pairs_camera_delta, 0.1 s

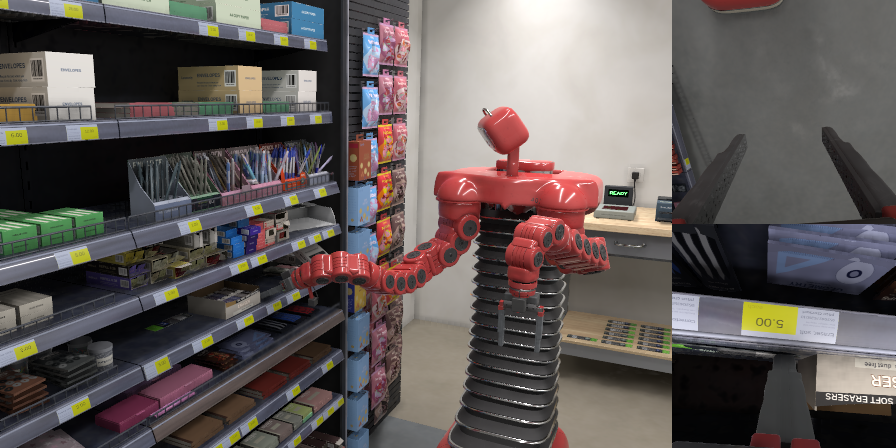R -227 226 2012, -79 38 48, -45 18 -88, 0. L 472 310 1623, 0 98 20, 88 9 -47, 80. Camera 633, 0 -98 -20

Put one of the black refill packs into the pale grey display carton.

R: position x=-24 y=-3 z=+24 rotation rx=-0.5 ry=+2.5 rz=+0.4 | L: position x=+0 y=+0 z=+0
